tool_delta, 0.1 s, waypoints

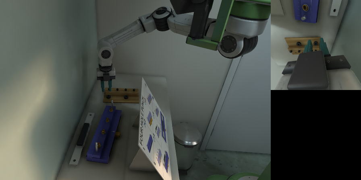R -126 637 910, 0 100 0, -98 0 -18, 28. Base. Camera 769, 3 57 82, 100 -5 0

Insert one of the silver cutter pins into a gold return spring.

R466494504500500497500
